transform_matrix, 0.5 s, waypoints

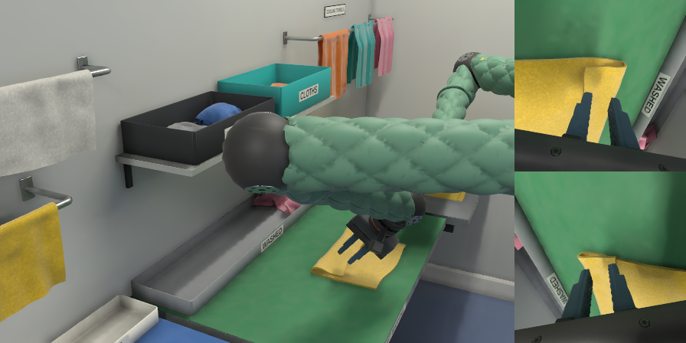R 560 -162 55, 61 17 -78, -79 0 -62, 22. L 565 56 56, 62 -9 -78, 79 0 62, 22. Base. Camera 206 1148 684, 46 -82 -34, -88 -48 -1
right matrix: 0.101 -0.786 0.609 0.560 -0.986 0.001 0.165 -0.162 -0.130 -0.618 -0.776 0.055; gripper: 0.022
left matrix: 0.056 0.785 0.616 0.565 0.996 0.001 -0.092 0.056 -0.073 0.619 -0.782 0.056; gripper: 0.022
base: 0.000 0.000 0.000

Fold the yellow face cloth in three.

right matrix: 0.102 -0.786 0.610 0.559 -0.986 0.001 0.165 -0.162 -0.130 -0.618 -0.775 0.056
left matrix: 0.056 0.785 0.617 0.564 0.996 0.001 -0.092 0.055 -0.072 0.620 -0.782 0.057
